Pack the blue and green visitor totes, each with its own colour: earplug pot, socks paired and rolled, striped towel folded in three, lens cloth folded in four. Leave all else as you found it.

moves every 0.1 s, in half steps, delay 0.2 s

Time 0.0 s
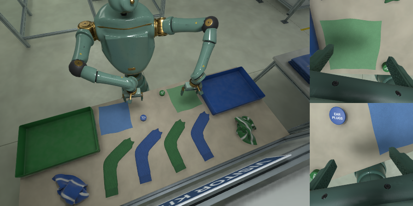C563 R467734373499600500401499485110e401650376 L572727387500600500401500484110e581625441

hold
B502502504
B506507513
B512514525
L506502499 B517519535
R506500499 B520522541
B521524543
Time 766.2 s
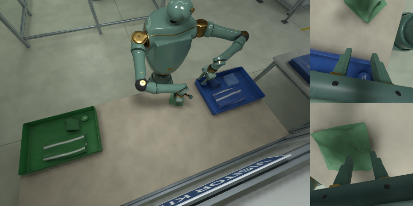C563 R555763389501600506488506401036e484694383 L599731419471595489466500594040e665669477

R497528498500494500500
R497526498
R497522498
R498518499498500499503
R500516500
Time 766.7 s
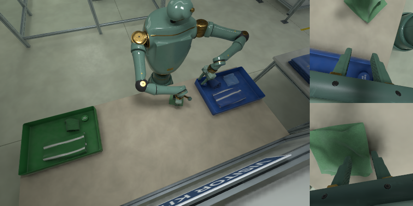C563 R554769388500600506492506401041e484698384 L599731419471595490466500594040e665669477

R500516500500500500495
R500512500
R500508500
hold
hold
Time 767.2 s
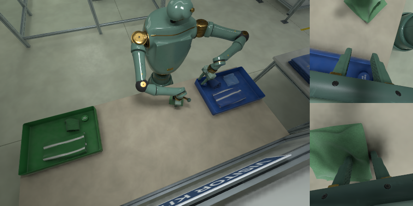C563 R554773388500600506492506401039e484700385 L599731419471595490466500594040e665669477

hold
L500500500
hold
hold
R499506502500500500495
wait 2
R499506502503500500500
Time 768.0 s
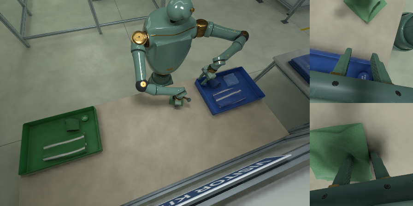C563 R554773388500600505492505400034e484701385 L599731419471595490466500594040e665669477

R499506502503500500495
hold
hold
hold
R500506503500498500495
R499506504
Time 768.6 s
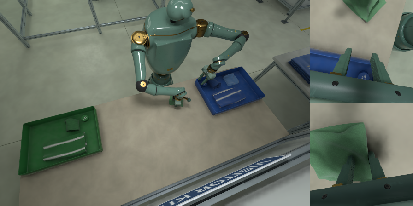C563 R554773388501600506491506401029e484701385 L599731419471595490466500594040e665669477

R500506507500500500495
hold
R498506506502500501496
R498506506
R498506506500500500495
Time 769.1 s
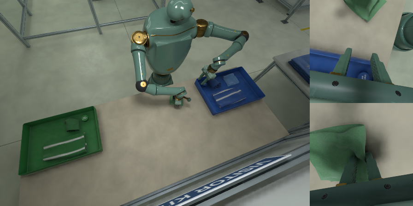C563 R554773388501600505492505400020e484701385 L599731419471595490466500594040e665669477

R498506506
R498506506500500500497
hold
R498506506500500500497
R500506507
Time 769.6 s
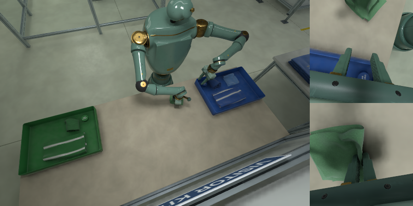C563 R554773389501600506492506400009e484701385 L599731419471595490466500594040e665669477

R500506507502500501497
R500506507
R498506506500500500500
R498506506500500500504
R498506503
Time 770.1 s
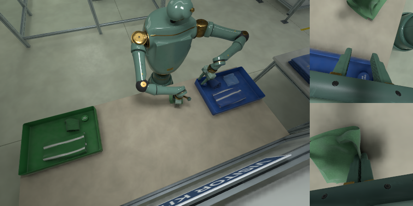C563 R555773390501600506492506401002e484701385 L599731419471595490466500594040e665669477

hold
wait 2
R498502503
R498494503
R498484503503500500500
R499474504506500499500
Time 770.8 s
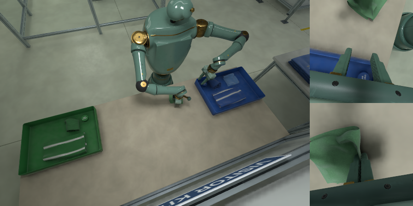C563 R554773391501600506492506400003e484701385 L599731419471595490466500594040e665669477

R501468506506502499500
R501464508506502499500
R500460510507506500500
R499456514510510500500
R501454516511512499500
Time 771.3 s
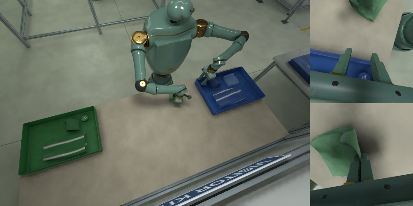C563 R554767392501600510491510401003e483697384 L599731419471595490466500594040e665669477

R501452518511514499500e490484493
R499450517510516497500
R497448518508518499500
R492444514508522499500
R489442511508528499500
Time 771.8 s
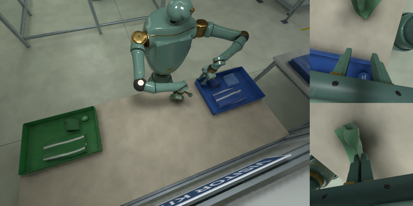C563 R554755396504598518480518404003e481692382 L599731419471595490466500594040e665669477

R485442509507530498500
R484444508506528499500
R485454506504524498500
R492470504503516500500
R496484502503508500500
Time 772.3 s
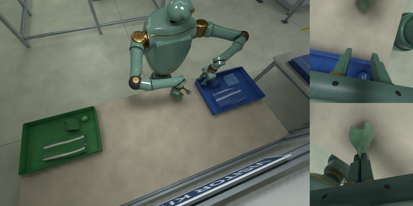C563 R551740399511597522459524412003e474683379 L599731419471595490466500594040e665669477

hold
hold
hold
hold
hold
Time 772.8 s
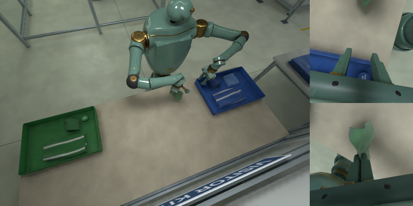C563 R550736399513597523452526416003e472680379 L599731419471595490466500594040e665669477

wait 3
R492494501500506500500
R482486501501514498500
R469474501501522498500
R459466501502528497500
R453462502504532498500
R450464502504534498500
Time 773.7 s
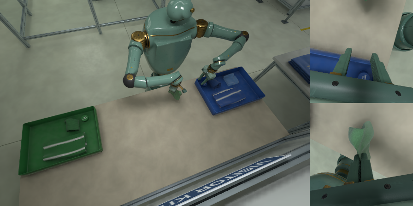C563 R546733399516596521443527422003e467678379 L599731419471595490466500594040e665669477

R450464499504534498500
R450466499505534496500
R451470498504534498500
R452474496502534497500
R454476495502532497500
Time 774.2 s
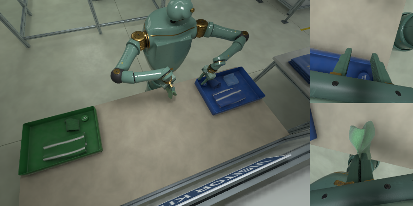C563 R533723399526595518423531444003e449672383 L599731419471595490466500594040e665669477

R456478494502530497500
R465482496501524498500
R475486496501518498500
hold
R496498499
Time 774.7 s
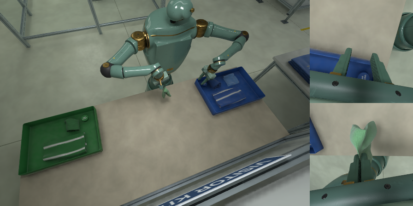C563 R522718398532594512413534466003e434669390 L599731419471595490466500594040e665669477

hold
hold
hold
B500499500
B500496500
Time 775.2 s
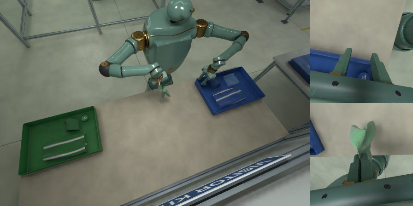C563 R521718398533594512412535468003e431668391 L599731419471595490466500594040e665669477

B500491500
B500487500
R497500500500502500500 B500483500
B500478500
B500474500
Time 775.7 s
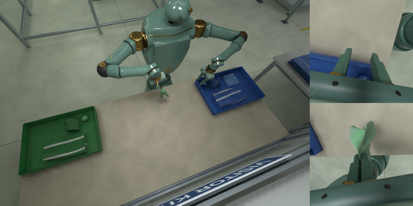C563 R518718396533594512412535468003e428668390 L595731417471595490466500594040e662669476

B500471501
B500467501
B499463500
B499459500
B500456500
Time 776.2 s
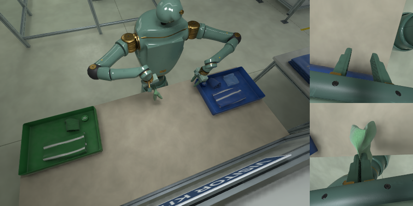C563 R504718391532594511412534468003e416668385 L582731412471595489466500594040e649669471

B500453500
B500450500
B499447501
B499445501
B500443501
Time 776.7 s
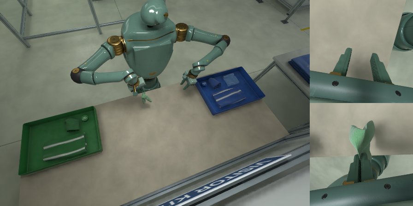C563 R481718383532594511412534468003e394668378 L559731404471595490466500594040e627669463

B500440500
B499439500
B499437500
B500436501
B500435501
